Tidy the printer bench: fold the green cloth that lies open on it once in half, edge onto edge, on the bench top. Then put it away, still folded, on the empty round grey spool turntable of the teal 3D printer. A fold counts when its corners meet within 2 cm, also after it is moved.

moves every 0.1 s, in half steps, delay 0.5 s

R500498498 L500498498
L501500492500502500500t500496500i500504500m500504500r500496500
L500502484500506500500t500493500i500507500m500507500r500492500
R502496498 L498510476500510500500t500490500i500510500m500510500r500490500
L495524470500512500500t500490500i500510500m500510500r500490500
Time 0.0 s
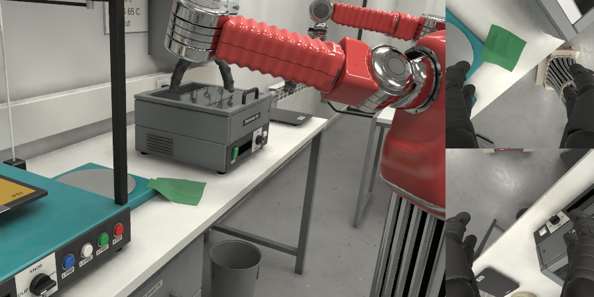C519 R577563584500600500404500471126t518426647i518574647m482574647r482426647e656515566 L493555528500600500596500529126t518574647i518426647m482426647r482574647e493513448

L498536472500514500500t500491500i500511500m500511500r500490500
L497542478500514500500t500493500i500511500m500511500r500489500
L500546484500514500500t500495500i500511500m500511500r500489500
L500548486500516500500t500495500i500511500m500511500r500489500
L500548488500516500500t500494500i500511500m500511500r500489500
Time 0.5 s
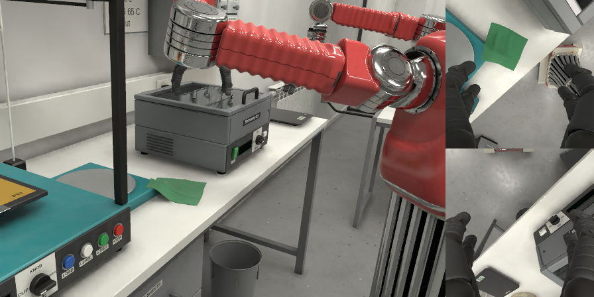C519 R577563583500600500404500471126t518426647i518574647m482574647r482426647e656515566 L493558524500600500597500523111t518563647i518437647m482437647r482563647e492517444

L499546492500514500500t500493500i500511500m500511500r500489500
L499548494500514500500t500492500i500512500m500512500r500488500
L499548494502514500500t500491500i500512500m500512500r500488500
L501548494502514500500t500491500i500512500m500512500r500488500
L501548496500514500500t500491500i500505500m500505500r500495500
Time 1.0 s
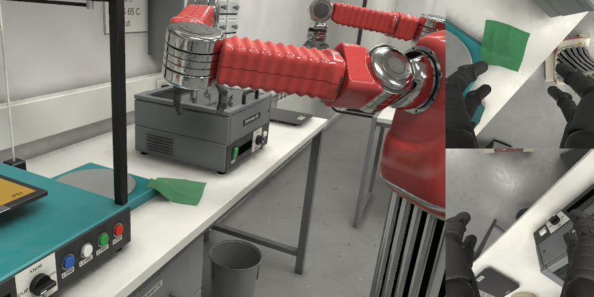C519 R577563583500600500404500471126t518426647i518574647m482574647r482426647e656515566 L492571520500600500600500509085t518553647i518453647m482453647r482547647e492525439

L499546496500514500500t500491500i500505500m500505500r500495500
L499546496500514500500t500490500r500497500
L499546496500514500500t500499500r500498500
L502540498500512500500t500490498i500517496m500517496r500483496
L502532500t500497500i500501500m500501500r500499500
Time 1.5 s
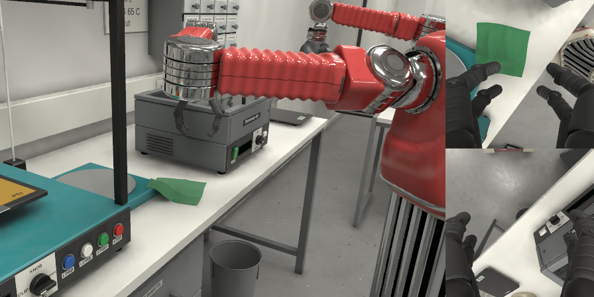C519 R577563583500600500404500471126t518426647i518574647m482574647r482426647e656515566 L492584518500600500600500497055t518540647i518469647m482469647r482531647e492529436

L500524500502502500500t500496499i500503499m500503499r500497499
L500514498t500500501i500493501m500493501r500507501
L500504498
hold
hold
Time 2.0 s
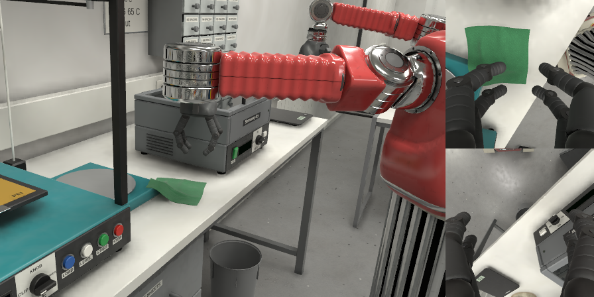C519 R577563583500600500404500471126t518426647i518574647m482574647r482426647e656515566 L492595518500600499599500486036t518530646i518478646m482478646r482522646e492531436

hold
hold
L502496498
L502494498
hold
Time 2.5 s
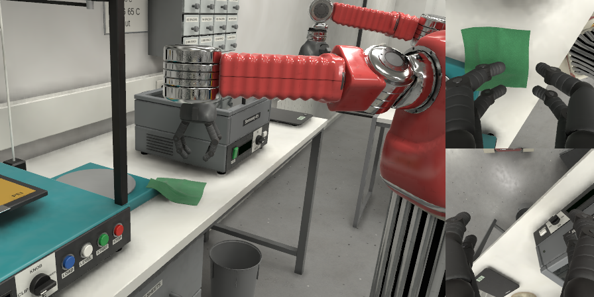C519 R577563583500600500404500471126t518426647i518574647m482574647r482426647e656515566 L492598518501600500599500486040t518528647i518473646m482473646r482527646e492531436

hold
L502500498t500499499
L503516491t500495499i500503500m500503500r500497500
L506538487t500494500i500504501m500504501r500496501
L509558482t500496500i500504500m500504500r500496500
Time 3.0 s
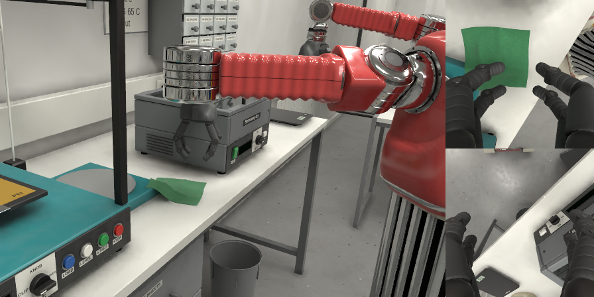C519 R577563583500600500404500471126t518426647i518574647m482574647r482426647e656515566 L492598518500600500599500486040t518528647i518473646m482473646r482528646e492531436

L509570482500502502500t500496500i500505500m500505500r500495500
L506566487t500496500i500505500m500505500r500495500
L505558491t500492498i500511497m500511497r500489497
L503544495500500500500t500499500i500501500m500501500r500499500
L502528498t500498499i500504499m500504499r500496499
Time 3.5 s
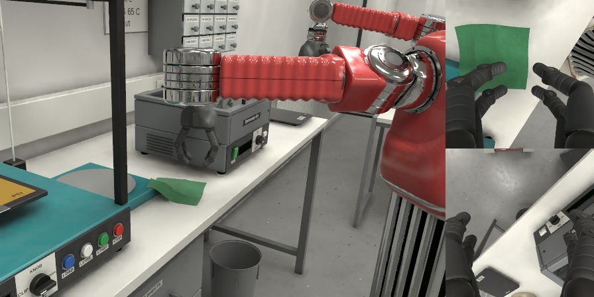C519 R577563583500600500404500471126t518426647i518574647m482574647r482426647e656515566 L493605516500600500599500486031t518523647i518476647m482476647r482524647e492533435

L500512498t500502501i500497501m500497501r500502501
Lr500501501
Li500498501m500498501
hold
L502498500
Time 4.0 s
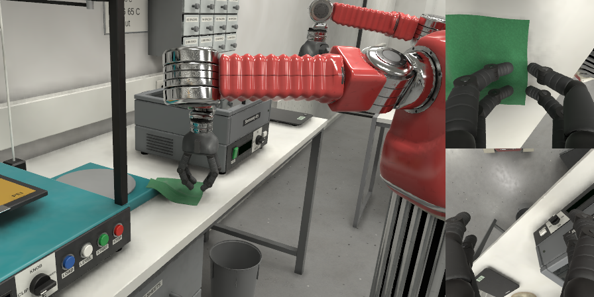C519 R577563583500600500404500471126t518426647i518574647m482574647r482426647e656515566 L494619514500600500599500485019t518518646i518483645m482483645r482517645e492533436

L504502499
L504504499
L504506499
L502506498
L500506498
